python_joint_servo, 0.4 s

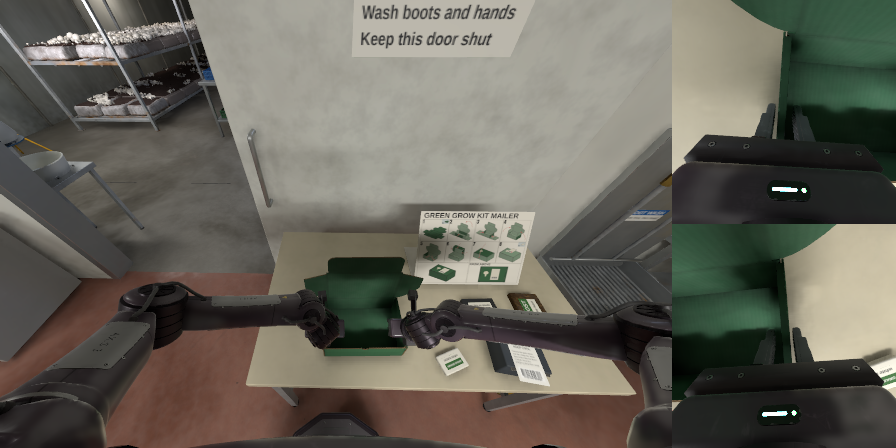R joints 56 53 -108 103 -25 -41 119, 421 -208 62, 38 2 -92, 1 -100 -2, 24. L joints 53 22 -102 89 -46 -52 142, 420 30 55, 37 0 -93, 0 -100 0, 24. Torso joints 906. Base. Head 0 45. Camera 139 -2 819, 71 0 -71, 0 -100 0
right.servo_j([0.984, 0.928, -1.887, 1.801, -0.429, -0.716, 2.070])
right.gripper.move(0.024)
left.servo_j([0.933, 0.376, -1.778, 1.552, -0.809, -0.903, 2.473])
left.gripper.move(0.024)
torso.move(0.906)
base.move(0.000, 0.000, 0.000)
head.move(-0.002, 0.781)

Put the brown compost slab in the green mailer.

right.servo_j([1.056, 1.081, -1.811, 2.024, -0.677, -0.720, 2.202])
left.servo_j([0.957, 0.411, -1.652, 1.723, -1.114, -0.962, 2.684])
torso.move(0.904)
head.move(-0.001, 0.782)
